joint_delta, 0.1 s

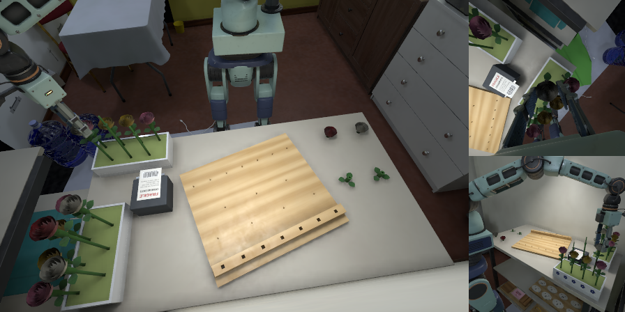R joints 41 59 -20 49 17 74 -23, 471 -502 1038, 0 -1 -100, -55 -83 0, 47. Torso joints 451. Base. Camera 904 -18 1524, -53 -3 -85, 2 100 -5

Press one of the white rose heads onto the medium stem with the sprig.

R499499499501498503501512 B500500500
